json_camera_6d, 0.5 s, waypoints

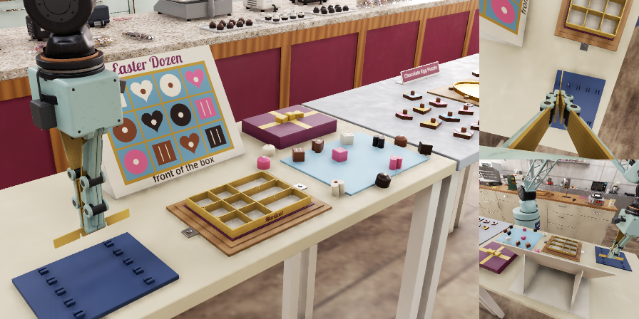R -236 92 816, -1 91 42, 71 30 -64, 1. Base. Camera 503, 0 -91 -42
{"arm": {"position": [-0.236, 0.092, 0.816], "rotation": [0.709, -0.295, 0.641, 0.705, 0.305, -0.640], "gripper": 0.001}, "base": [0.000, 0.000, 0.000]}

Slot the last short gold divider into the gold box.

{"arm": {"position": [-0.130, 0.060, 0.872], "rotation": [0.228, -0.412, 0.882, 0.974, 0.090, -0.209], "gripper": 0.000}, "base": [0.000, 0.000, 0.000]}
